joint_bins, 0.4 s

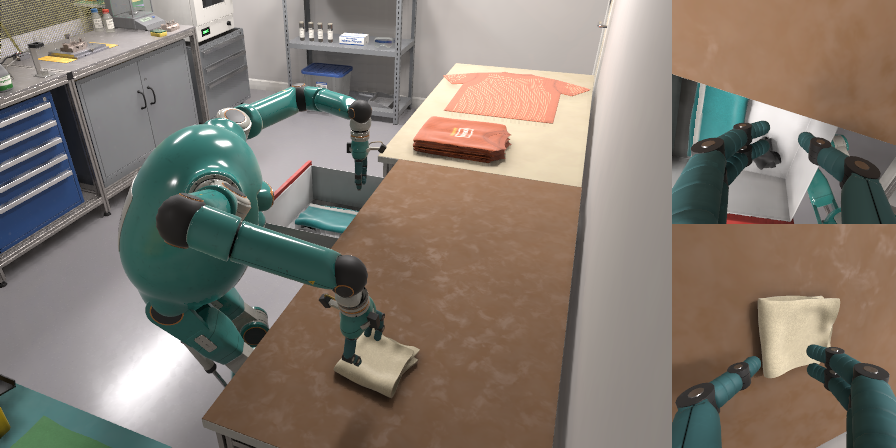R joints 75 129 -76 100 133 -63 -69, 356 -556 929, 17 22 -96, 60 75 28, 50, tips 0 -34 146, 12 32 146, -12 33 147. L joints 92 72 -57 112 -84 91 -42, 468 201 904, -2 -8 -100, -24 -97 9, 30, tips 0 24 146, 12 -23 147, -12 -23 147. Torso joints 405. Base. Camera 218 -1362 1738, 9 84 -53, 99 -12 -3

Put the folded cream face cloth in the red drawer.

129 125 113 126 137 140 115 101 128 128 128 128 128 128 128 128 128 128 128 128 128 128 128 128 62 128 128 128 128 128 128 128 128 128 128 128 128 128
